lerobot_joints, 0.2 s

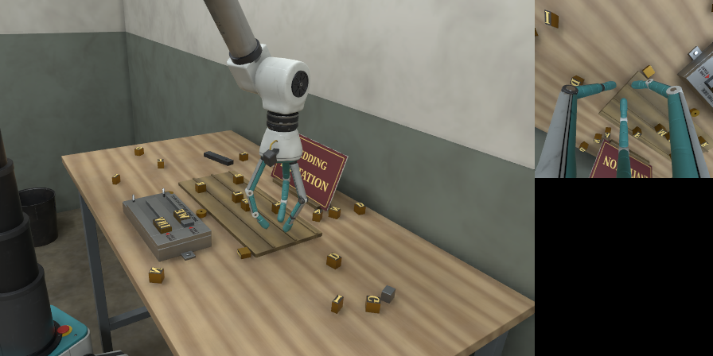R joints 9 109 -64 102 105 -35 -84, 211 -713 80, 0 0 -100, 24 97 0, 34, tips 0 -24 200, 20 12 200, -20 11 200. Torso joints 534. Base. Camera -489 -1112 529, 78 48 -40, 53 -85 3
{"j1.pos": 9.3, "j2.pos": 108.7, "j3.pos": -64.2, "j4.pos": 101.7, "j5.pos": 104.7, "j6.pos": -35.1, "j7.pos": -84.5, "grip.pos": 19, "thumb_x.pos": 0.0, "thumb_y.pos": -23.7, "thumb_z.pos": 199.7, "index_x.pos": 20.3, "index_y.pos": 12.0, "index_z.pos": 199.9, "middle_x.pos": -20.0, "middle_y.pos": 11.2, "middle_z.pos": 199.7, "t1.pos": 534.4, "forward.pos": 0.0, "left.pos": 0.0, "turn_left.pos": 0.0}

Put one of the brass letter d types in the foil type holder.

{"j1.pos": 12.5, "j2.pos": 98.7, "j3.pos": -57.3, "j4.pos": 79.4, "j5.pos": 110.6, "j6.pos": -49.1, "j7.pos": -81.7, "grip.pos": 20, "thumb_x.pos": 0.0, "thumb_y.pos": -24.0, "thumb_z.pos": 199.7, "index_x.pos": 20.5, "index_y.pos": 12.1, "index_z.pos": 199.9, "middle_x.pos": -20.3, "middle_y.pos": 11.2, "middle_z.pos": 199.7, "t1.pos": 534.4, "forward.pos": 0.0, "left.pos": 0.0, "turn_left.pos": 0.0}
